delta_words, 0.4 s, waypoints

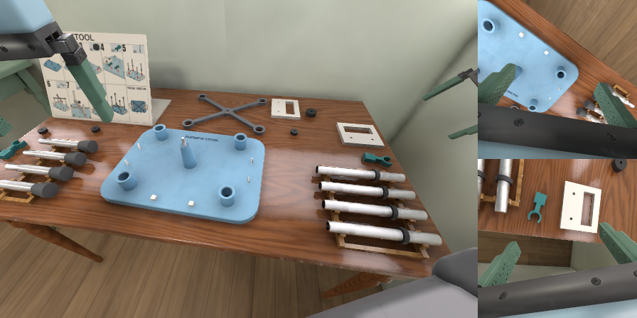R 519 276 405, -47 85 23, -18 -34 92, 110. L -234 138 197, 0 100 0, -97 0 -24, 110. Base. Camera 443, 0 74 67, 100 0 0

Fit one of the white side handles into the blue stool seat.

R left 60 down 34 away 41 tipnear 15 cw 8 tipright 7 L up 1 tipaway 0
